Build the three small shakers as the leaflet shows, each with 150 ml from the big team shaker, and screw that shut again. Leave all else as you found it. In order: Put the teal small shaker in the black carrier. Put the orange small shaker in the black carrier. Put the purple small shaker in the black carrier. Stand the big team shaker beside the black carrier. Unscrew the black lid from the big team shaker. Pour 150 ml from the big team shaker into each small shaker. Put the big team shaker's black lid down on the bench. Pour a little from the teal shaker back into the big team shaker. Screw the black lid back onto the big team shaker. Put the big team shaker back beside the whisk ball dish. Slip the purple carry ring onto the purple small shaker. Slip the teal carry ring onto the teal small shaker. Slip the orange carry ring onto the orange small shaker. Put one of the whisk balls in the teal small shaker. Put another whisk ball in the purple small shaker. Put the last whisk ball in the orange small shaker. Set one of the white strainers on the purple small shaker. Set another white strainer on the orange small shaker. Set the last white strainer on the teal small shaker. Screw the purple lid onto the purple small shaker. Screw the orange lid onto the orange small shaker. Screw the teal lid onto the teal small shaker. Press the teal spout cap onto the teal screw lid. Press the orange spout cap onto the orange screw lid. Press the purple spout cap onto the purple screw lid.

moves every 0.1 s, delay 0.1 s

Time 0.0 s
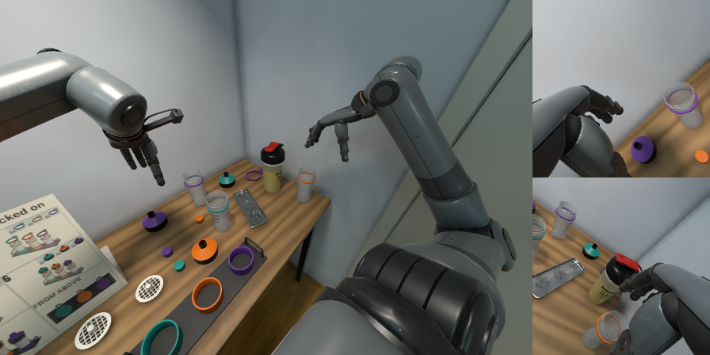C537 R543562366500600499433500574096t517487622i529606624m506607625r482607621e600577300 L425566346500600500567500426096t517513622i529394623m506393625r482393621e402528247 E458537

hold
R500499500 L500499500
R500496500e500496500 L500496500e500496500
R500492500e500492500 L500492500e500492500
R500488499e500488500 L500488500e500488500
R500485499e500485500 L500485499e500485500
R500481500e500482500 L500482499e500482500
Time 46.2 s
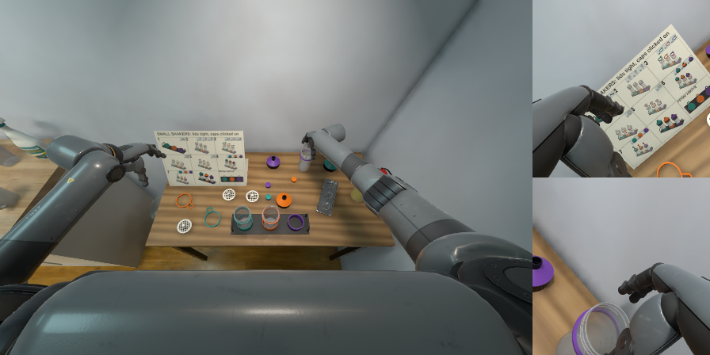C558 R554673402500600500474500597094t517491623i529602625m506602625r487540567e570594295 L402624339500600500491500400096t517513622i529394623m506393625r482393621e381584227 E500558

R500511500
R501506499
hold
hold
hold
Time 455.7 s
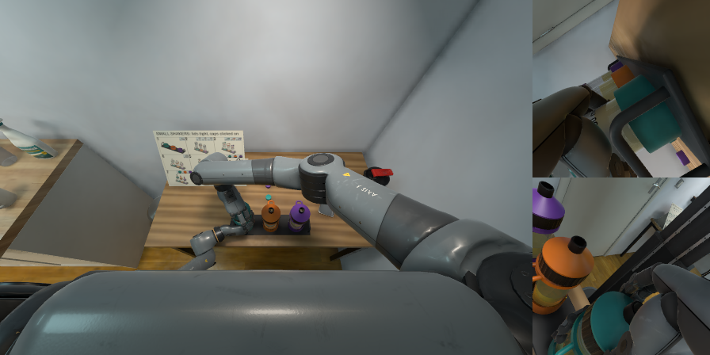C558 R474666314500600497549497413069t517502624i527589625m506587624r486543557e529581301 L478693323538513592408500538024t517477622i525432623m506441622r486433620e420617234 E500558

R500506500i500486500m499483497
R500506499i500486500m499483497
R500505500i500486500m499483497
R500504500i500486500m499483497
R500504500i500486500m499483497
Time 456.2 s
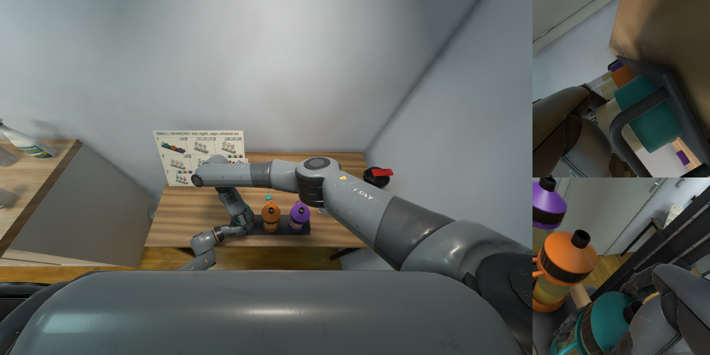C558 R474669314500600497549497413069t517502624i527589625m506587624r486543557e528583299 L478693323538513592408500538024t517477622i525432623m506441622r486433620e421617234 E500558

R500503500i500486500m499483497
R500503500i500487500m499483497
R500502500i500487500m499483497
Ri500487500m499483497
Ri500487500m499483497
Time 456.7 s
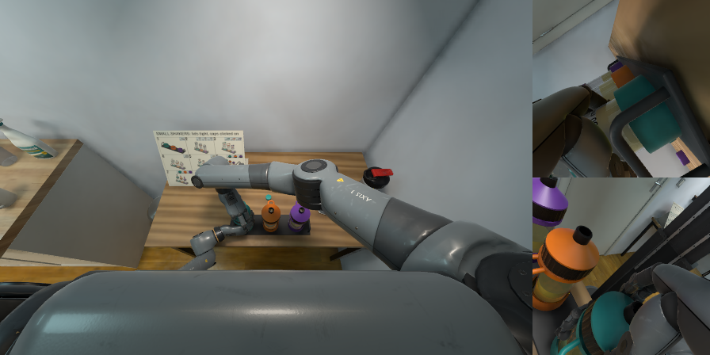C558 R474670314500600497549497413069t516502624i527589625m506587624r486543557e526583299 L478693323538513592408500538024t517478622i525432623m506441622r486433620e421618234 E500558

Ri500487500m499483497
Rt503530498i500487500m499483497
Ri500487500m499483497
R500503500500501500500i500487500m499483497
R500504500500510500500i500487500m499483497
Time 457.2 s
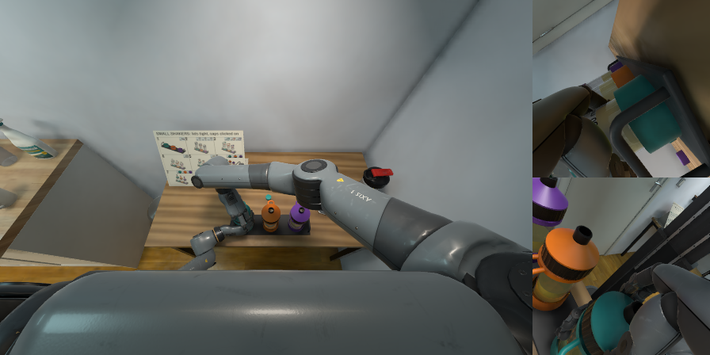C558 R474670314500600497550497413069t517502624i527589625m506587624r486543557e526583299 L478693323538513592408500538024t517478622i525432623m506441622r486433620e421618234 E500558

R500503500500521499500i500486500m499483497
R501504500500535499500i500487500m499483497
R500504500500548499500i500487500m499484497e543508509
R500504500500554499500i500487500m499484497e553510507
R500504500500555499500i500487500m499484497e557512501
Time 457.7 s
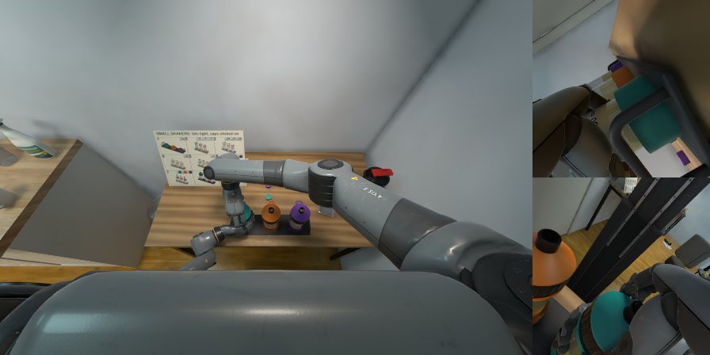C558 R474671314500600498502498400069t517502624i527588625m506587623r486543557e538586301 L478693323538513592408500538024t517478622i525432623m506441622r486433620e421618235 E500558

R500504500500555499500i500487500m499484497e558512495
R500504500500555499500i500487500m499484497e555511490
R500504500500553499500i500488500m499485497e550510487
R501504499500550499500i500488500m499485497e542510483
R500504499500548499500i500488500m499485497e534515476
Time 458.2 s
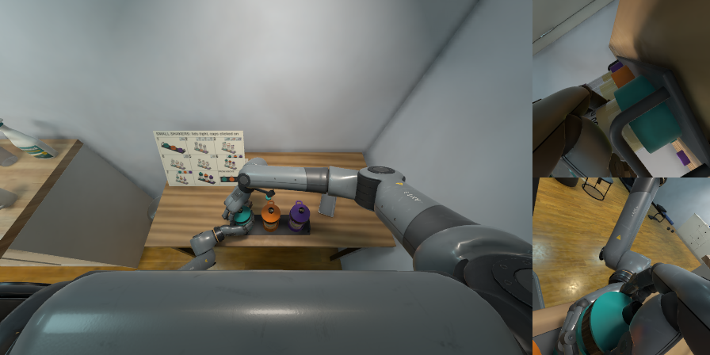C558 R473671315501600498416500446069t517501624i527588625m506586623r486543557e566591299 L478693323538512592408500538024t517478622i525432623m506441622r486433620e420617235 E500558

R500504499500547500500t502531498i500488500m499485498e526527465
R500504498500548500500i501488500m499485498e516539451
R500504498500550499500i501488500m499485498e502547438
R499504498500552498500i501488500m499485498e487546431
R499504498500554498500i501488501m499485498e472540431
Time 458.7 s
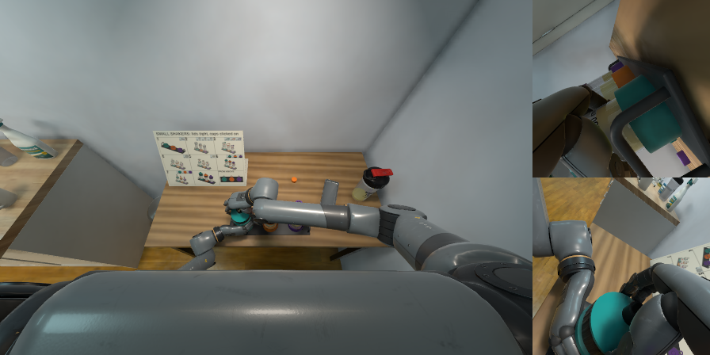C558 R473671315500600497405501532069t515501624i527588625m506586623r486543557e577606278 L477693323538513592408501539024t518478622i525432623m506441622r486434620e420617234 E500558

R500505498500555498500t504531499i501488501m499485498e461530438
R500505498500556497500t505531499i501488500m499485498e453521448
R500505498500555497500i501488500m499484498e448512461
R500505498499555497500i501488500m499485498e445505474
R500505498498552497500i500488500m499485498e451499495
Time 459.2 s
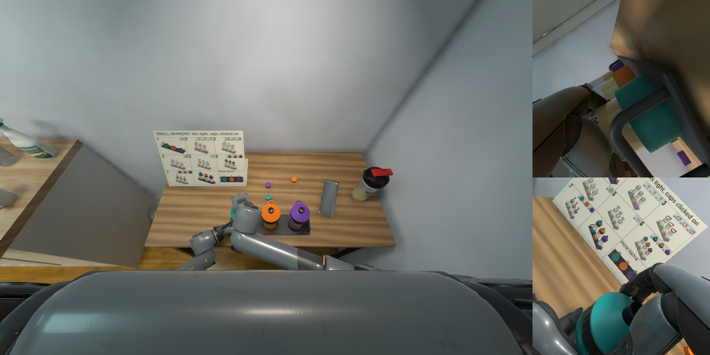C558 R473671316499600498478502598069t515501624i527588625m506586623r486543557e558621248 L477693324539513591408501539024t518478622i525432623m506442622r486434620e420618235 E500558

R499505497499542498500i500488500m499485498e466495512
R499504498499530499500t505531498i500488500m499484498e477494516
R499504499498516499500i500487500m499484498e486496510 Lt502461486i498524493m500502499
Ri500487500m499484498e493499504
R498504499498501500500i500487500m499484498
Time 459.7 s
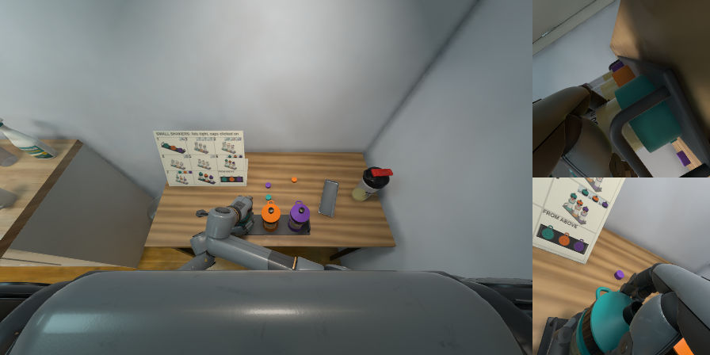C558 R474671316500600499543501590069t516502624i527588625m506587623r486543557e542619250 L477693323539513591408501539024t518478622i525432623m506442622r486434620e420617235 E500558

Ri500487500m499484498
Rt504521500i500491500m499488499
R499503499t501506501i500497500m500496500e501500503
R499502499t500499500i500501500m500501500e503499506
R499501500t500499500i500501500m500501500e504499507
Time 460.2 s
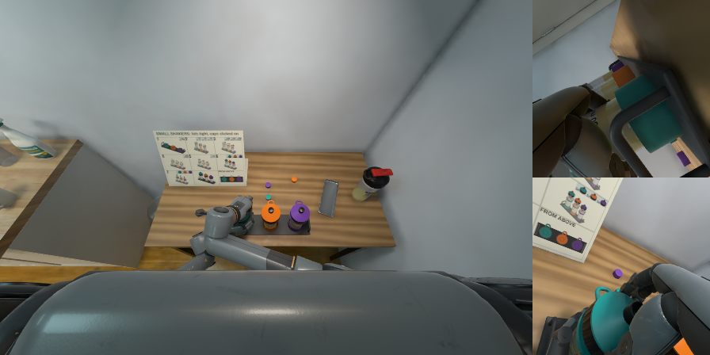C558 R474671315501600499544501590070t516502624i527589625m506587623r486543557e542619251 L478693323539513591408501539024t518478622i525432623m506442621r486434620e420617235 E500558

R499499500t500499500i500502500m500501500e504499507
Rt500498500i500502500m500502500e504499507
R499498500499495501500t501494500i501507501m500508501r500499502e510499511
R500499500499476501500t501491499i501507501m500515501r500498506e532500517 L499500500500500501500
R500500501500457502500t501494499i501507499r500497507
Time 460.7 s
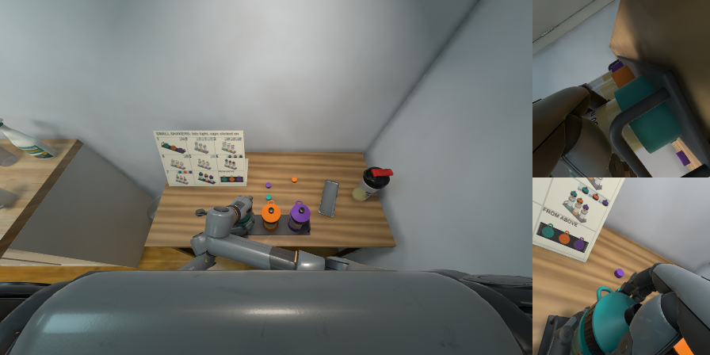C558 R474671315500600497541502591080t515497624i528594626m506592623r486543557e545619255 L478693323538513592408501538024t517478622i525432623m506442621r486433620e421618234 E500558

R501500500500449502500i500504499m500505501r500498506
R501499500499447502500r500499504
R500499500499446502500r500500503
R499499501500446502500m500499500
R499499501500447502500e531463548
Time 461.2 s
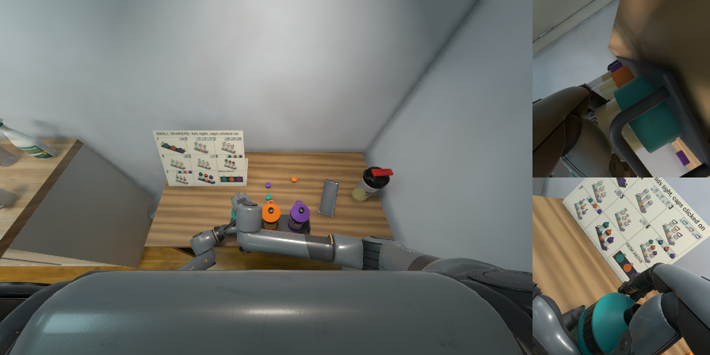C558 R474671315501600497453503588095t516491623i529601625m506603625r487540566e571614267 L477693323538513592408500538024t517478622i525432623m506441621r486433620e420617234 E500558

R499499500499447502500
R499499501499452502500
R499499501499457503500
R499499500499462502500 L499500499
R500499502500467501500
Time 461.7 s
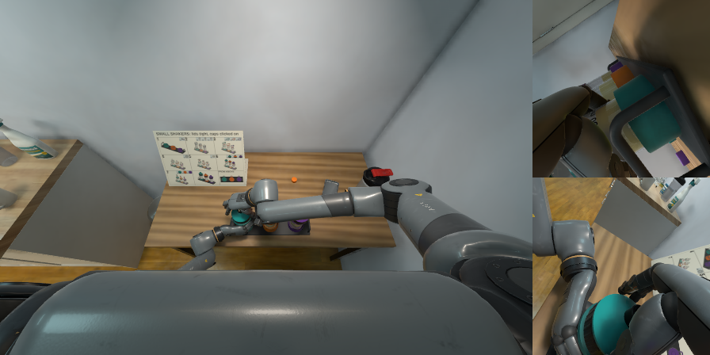C558 R473671314500600497401501514094t516491623i529602625m506602625r487540566e578590295 L478693323538513592408500538024t517478622i525432623m506441621r486433620e420617234 E500558

R500499502500471500500e473464527
R500499502499472500500
R499499499499467501500e480508501
R499499499499461501500
R499500498499456501500
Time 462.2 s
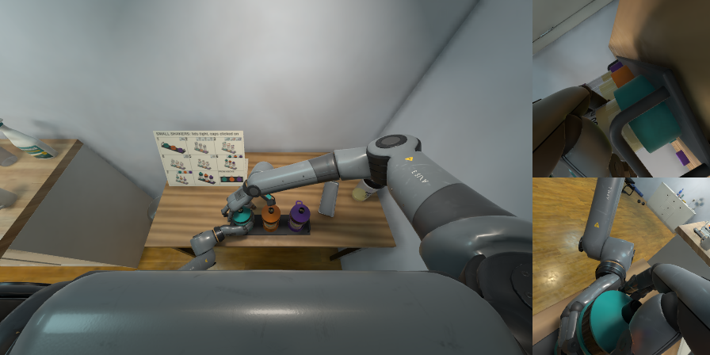C558 R474671316500600498410500456095t516491623i529602625m506602625r487540566e566576308 L478693323538513592408500538024t517478622i525432623m506441621r486433620e421617234 E500558

R498499498499451501500
R498500498499448501500
R499499499500446501500e442499494
R499499499500446501500
R499499499501447500500e448503483
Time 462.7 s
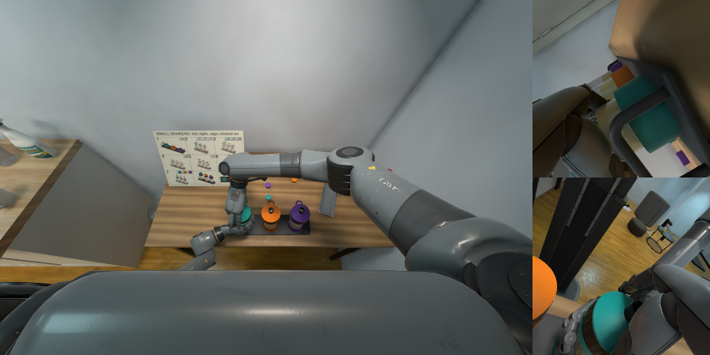C558 R474671315499600497481497402095t516491623i529602625m506602625r487540566e543581305 L478693323538513592408500538024t517478622i525432623m506441621r486433620e421617234 E500558

R500500498501450500500
R500500499500459500500
R500499500500471500500
R499499500501485500500
R500500500
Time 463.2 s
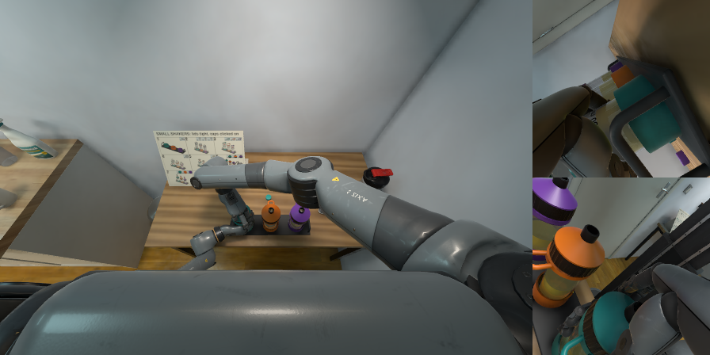C558 R474671315499600496558497419095t516491623i529602625m506602625r487540566e523581298 L478693323538513592408500538024t517478622i525432623m506441621r486433620e421618234 E500558

hold
hold
R501500497t501507501i500497500m500496500
R502500495t501512501i499491500m500490500
Rt500513500i499490499m500488499
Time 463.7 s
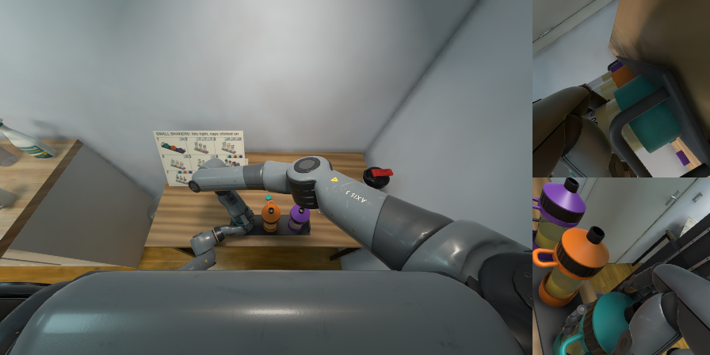C558 R474671315500600497561498421092t516493623i529601625m506601625r487540566e524581298 L478693323538513592408500538024t517478622i525432623m506441621r486433620e421618234 E500558

Rt500504500i499491499m500488500
Rt500496500i499490500m500494500
Rt501512501i500498501r500500499
Rt501532499i500492501m500491499r500500497
Rt503548493i499485500m500483497
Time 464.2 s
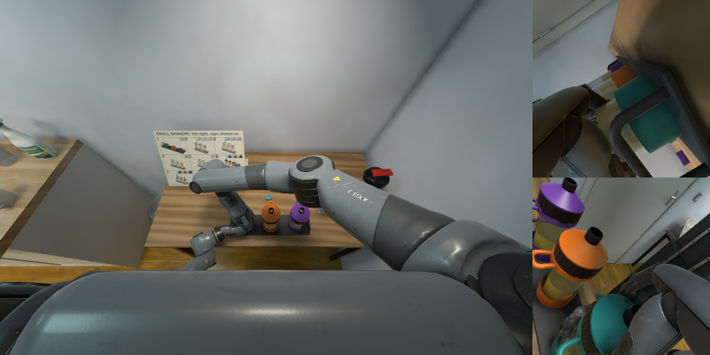C558 R475671314500600497561498421074t517498624i527588625m506588625r487540566e525581299 L478693323538513592408500538024t517478622i525432623m506441621r486433620e421618234 E500558

Rt503546493i499481499m500481496r500500497
Rt503545492i498479499m500478496r500500497
R500500498500502499500r500500497 Lt505461486
R500500498500512499500r500500497
R500500498500524499500t504545492r500500497
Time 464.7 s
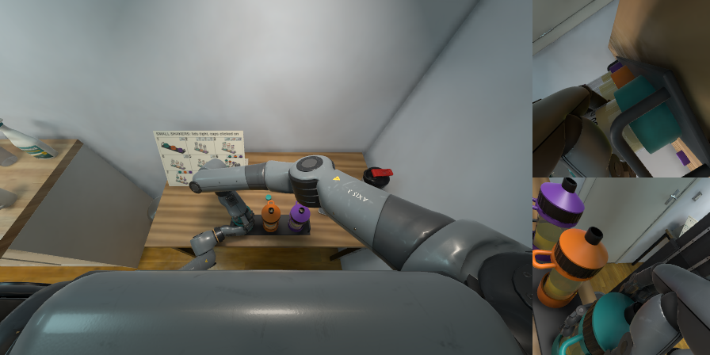C558 R475671314500600497560498420069t516503624i527589625m506588625r487540561e524581299 L478693323538513592408500538024t516477622i525432623m506441621r486433620e421618234 E500558

R500501499499536499500
R500501499499546499500
R500501499500550499500r500501498
R500501498500551499500e553508507
R500501498499551499500
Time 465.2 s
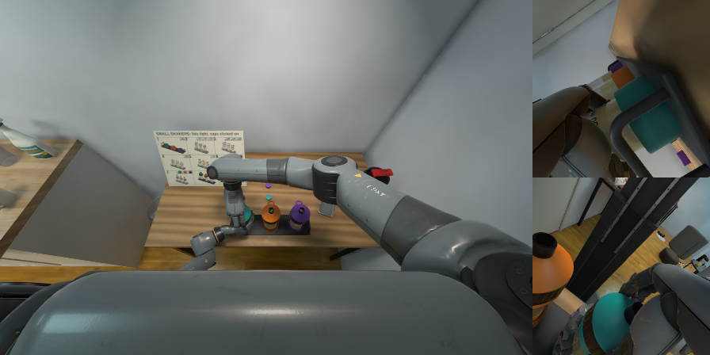C558 R474671314501600498495498400069t515503624i527589625m506589625r487540558e540585302 L478693323538512592408500538024t517477622i525432623m506441621r486433620e421618234 E500558

R500501499499552500500t506545492r500502499e555506498
R500501499500552500500
R500501499500551499500
R500501499500548499500
R500501499500544499500
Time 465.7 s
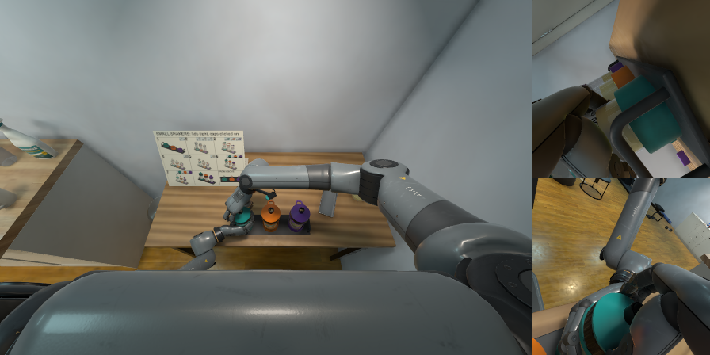C558 R474671314501600498415499447069t515503624i527589625m506589624r486543556e567587301 L478693323538512592408500538024t517478622i525432623m506441621r486433620e420617234 E500558

R500501499500542499500
R500501498500542499500
R500501498500544499500
R501501498500547498500
R501501498500550497500
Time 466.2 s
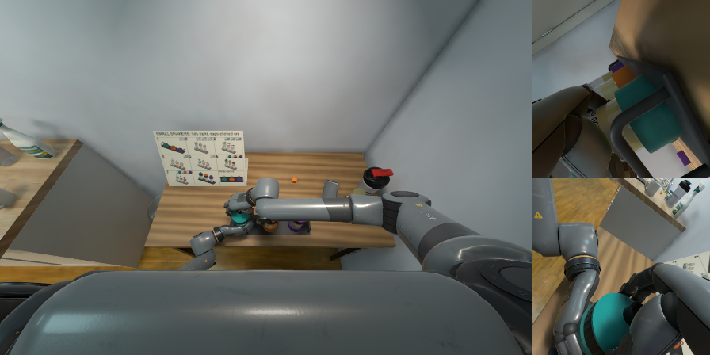C558 R473672314499600497403500525069t515503624i527589625m506589624r486543556e580601284 L478693323538513592408501539024t517478622i525432623m506442621r486433620e420617234 E500558

R500501498500552497500
R501501498500548497500
R501501498500535497500
R500501498499524497500
R501501499499520498500
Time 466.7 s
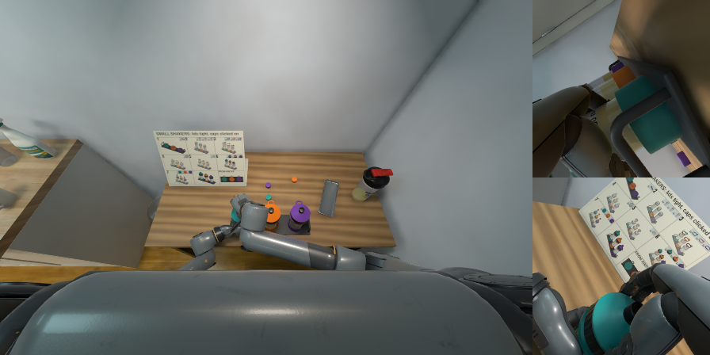C558 R474672315498600498454501589069t516504624i527590625m506590624r486543556e568618256 L478693323538513591408501539024t518477622i525432623m506441621r486434620e421617234 E500558

R501501498499519498500
R500501498498519498500t507543492
R500501498498519498500
R500501498498520498500e480502494
R500501498498519499500
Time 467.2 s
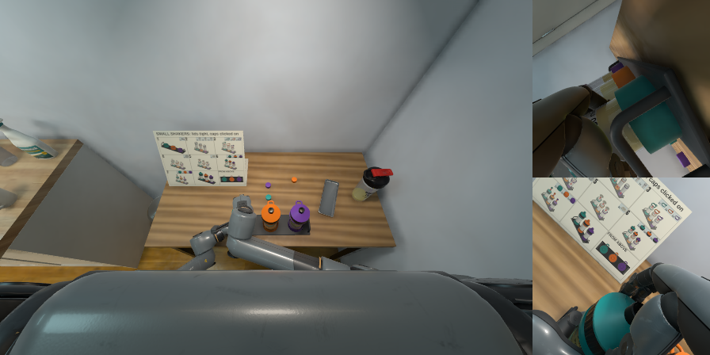C558 R474672315499600499487501599069t515504624i527590625m506590624r486543556e558621249 L478693323539513591408501539024t517477622i525432623m506441621r486434620e420617234 E500558

R500501498498514499500
R500501498498509499500
R501501498497508499500
R500500500500499500500t510543493 L500500500500500500500
hold
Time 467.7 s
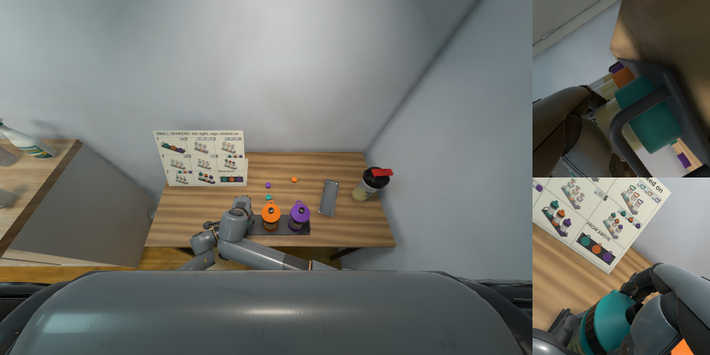C558 R474672315500600499508501600069t513504624i527589625m506590624r486543556e551621247 L478693323540513591408500540024t517477622i525432623m506441621r486433620e420617235 E500558

hold
hold
Lt505461486m500501500r500504499
R499500499499502500500t507535496i498483499m499481497 Lt504468490i498519495r500503499
Rt503514500i499493500m500493499 Lt501487498i499507499r500501500
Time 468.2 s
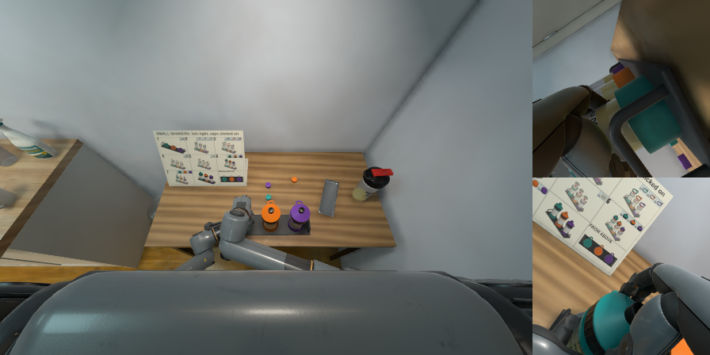C558 R474672315500600500504500600069t515504624i527589625m506590625r486543556e553621248 L478693323541514590409501541024t517478622i525432623m506441621r486434620e420617235 E500558

Rt500499500i500501500m500500501 Lt499500500i500499500m500500499r500499500
R500500500t500499500m500501500 Lt500501500m500499500r500498500
Rt501499500i500502500m500501500 Li500499500m500498500r500498500
Rt501499500i500502500m500502500 Lt500500499i500499500m500497500r500498500
Rt501495500i500505500m500505500r500500501 Lt500503500i500496500m500493501r499494501
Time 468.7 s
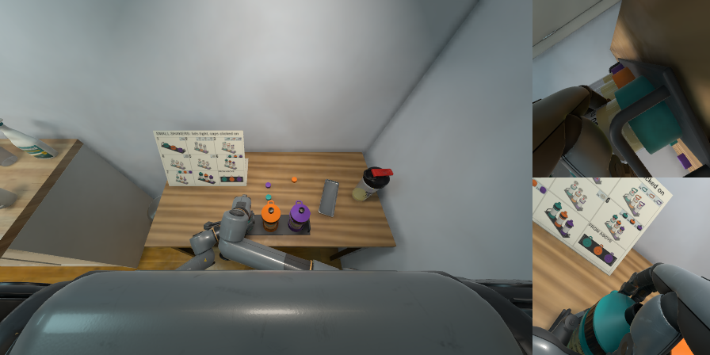C558 R474672315500600500505500600074t515501624i528592625m506592625r486543556e552621248 L478693323540513591408500540030t517482622i526429623m506440621r485431620e420617235 E500558

Rt501491500i501509500m500508500r500499505 Lt500510501i501487501m500482502r499489501
Rt501494500i501506500m500506500r500497506 Lt499518502i502479501m500480503r498480500
Rt501498500i500501500r500498507 Lt499519501i502478500m500478502r498479500
Rr500499505 Lt500512500i501488500m500481501r499485500
Rr500500504 Lt500503500i500497500
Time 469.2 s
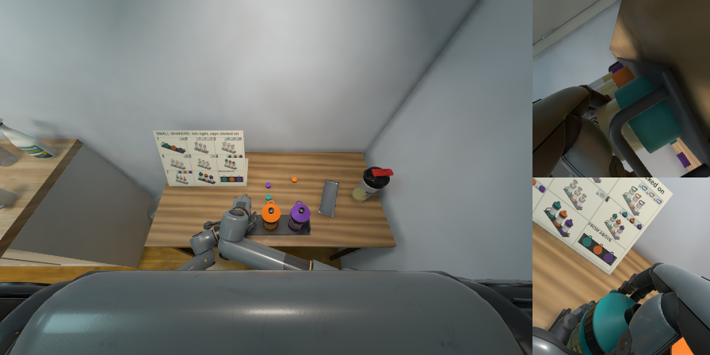C558 R474672315500600499506501600090t516493624i528599625m506600625r487540562e552621248 L478693323539513591408500540069t516499624i528408625m506417625r484411621e420617235 E500558

hold
hold
hold
hold
hold
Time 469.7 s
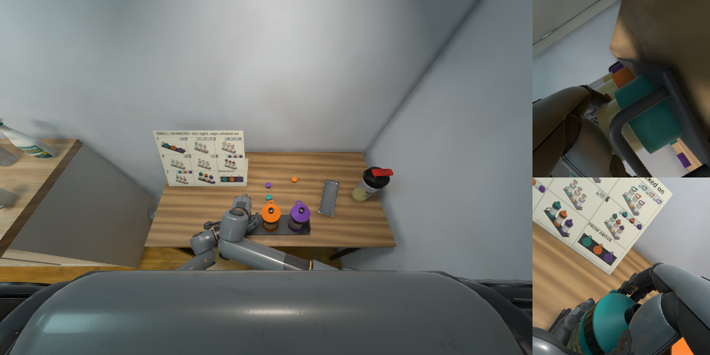C558 R474672315500600499506501600089t516494624i528599625m506600625r487540566e552621248 L478693323539513591408500540080t517502624i528405625m506405625r483404621e420617235 E500558

hold
R500499500
R500495500
R500489500 L500500499
R501483500
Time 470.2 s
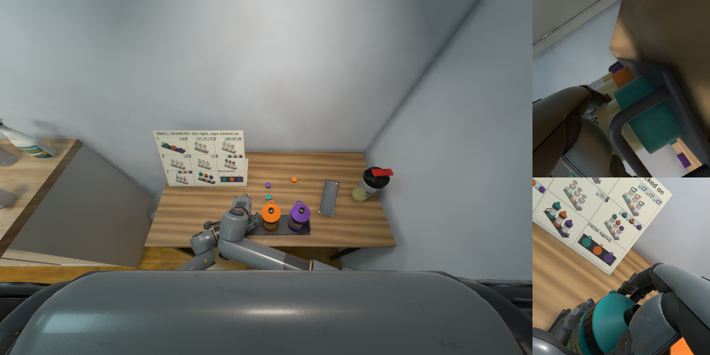C558 R474671315500600499506501600089t516494624i528599625m506600625r487540566e552621248 L478693323539513591408500540080t517502624i528405625m506405625r483404621e420617235 E500558

R500478500
R500475500 L499499499
R500475500 L499499498
R500484500 L498499495
L497498492
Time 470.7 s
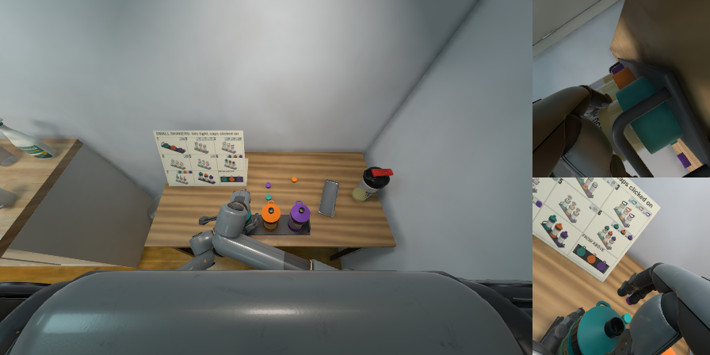C558 R474659315499600499506501600089t516494624i528599625m506600625r487540566e552621247 L478693322539514591408500540080t517502624i528405625m506405625r483404621e420617234 E500558

L494497485
L490496477
L487494471
L486493467
L486493467
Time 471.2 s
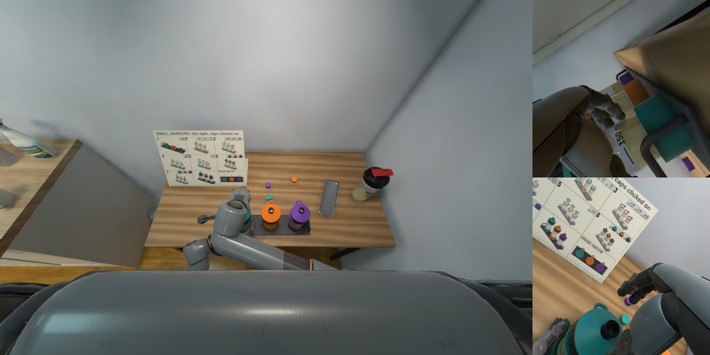C558 R474658315500600499506501600089t516494624i528599625m506600625r487540566e551621247 L473691312539514591408500540080t517502624i528405625m506405625r483404621e415614225 E500558

L487494470
L490496476
L494497484
L497498492
L499499497
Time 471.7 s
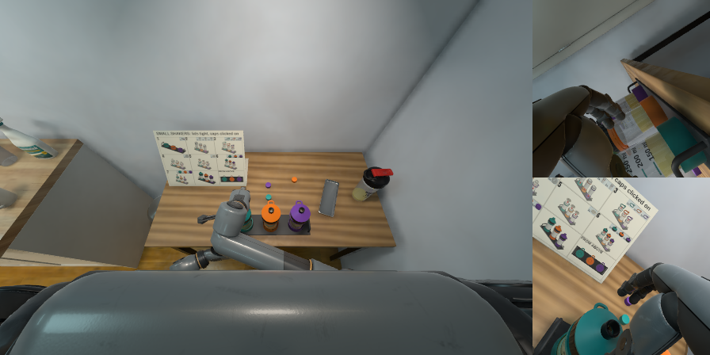C558 R474658315500600499506501600089t516494624i528599625m506600625r487540566e551621247 L467688298539514591408500540080t517502624i528405625m506405625r483404621e411609214 E500558

hold
hold
hold
hold
hold
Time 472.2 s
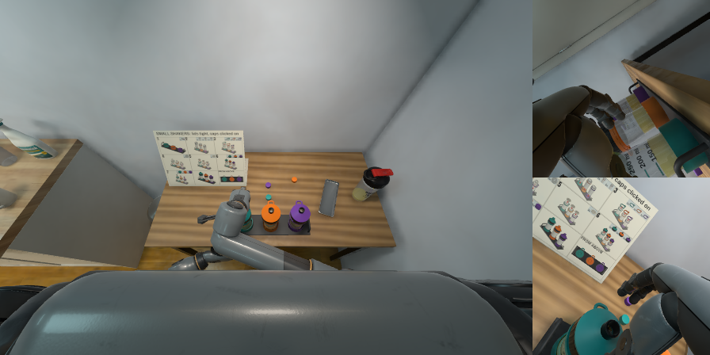C558 R474658315500600499506501600089t516494624i528599625m506600625r487540566e551621247 L467688297539513591408500540080t517502624i528405625m506405625r483404621e410608213 E500558

hold
hold
R504497505500495500500t501505500i500497500m500495500
R508495510500490500500t501510500i499492500m500490500e516499510
R511498513500486500500t500511500i499491500m500488500 L501500501
